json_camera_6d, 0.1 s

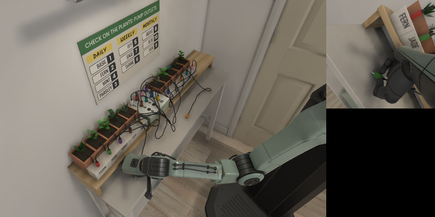R -114 283 941, 11 42 90, -94 -24 22, 6, tips 22 38 129, 24 73 131, 8 52 90, -13 48 80. Base. Camera 884, 0 -70 -72
{"arm": {"position": [-0.114, 0.283, 0.941], "rotation": [-0.310, 0.875, -0.372, -0.945, -0.240, 0.223], "gripper": 0.006, "thumb": [0.022, 0.038, 0.129], "index": [0.024, 0.073, 0.131], "middle": [0.008, 0.052, 0.090], "ring": [-0.013, 0.048, 0.080]}, "base": [0.000, 0.000, 0.000]}

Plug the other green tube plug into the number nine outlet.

{"arm": {"position": [-0.114, 0.284, 0.942], "rotation": [-0.313, 0.875, -0.369, -0.943, -0.241, 0.228], "gripper": 0.002, "thumb": [0.022, 0.039, 0.129], "index": [0.024, 0.068, 0.131], "middle": [0.008, 0.052, 0.090], "ring": [-0.013, 0.048, 0.080]}, "base": [0.000, 0.000, 0.000]}
